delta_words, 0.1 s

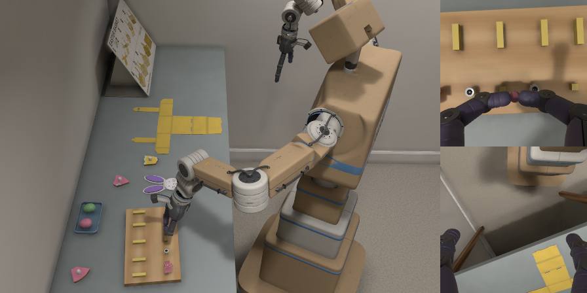R 289 1061 1599, 0 100 0, -43 0 -90, 126, tips 0 -74 146, 0 74 147. L -123 1264 979, -34 94 -3, -11 -1 99, 7, tips 0 13 130, 0 -10 131. Base. Camera 1327, 3 68 73, 100 -4 0

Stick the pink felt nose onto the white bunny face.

R away 1 L right 1 up 16 away 50 cw 1 close 7t500497499i500503499 B500500500
